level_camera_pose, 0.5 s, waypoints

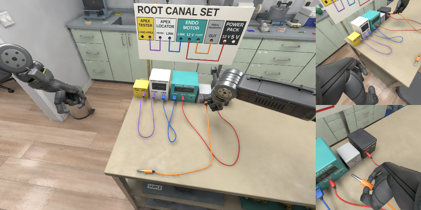R 198 438 432, -55 77 32, 83 49 26, 3, tips 16 27 90, 16 48 91, 6 38 53, -9 36 47, -18 35 43. L -279 354 313, 12 87 -47, -47 -37 -80, 18, tips 14 -18 91, 14 -61 91, 5 -36 62, -8 -33 55, -18 -33 50. Base. Head 8 46. Camera 545, 0 72 69, 100 0 0
R549610358445577532583549526003t500500500i500500500m500500500r500500500l500500500 L430589328512587453453463420018t500500500i500500500m500500500r500500500l500500500 B500500500 E500500

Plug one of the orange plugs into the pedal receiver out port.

R557627369450572548582557500000t502512495i502487492 Lt499500500 E499500
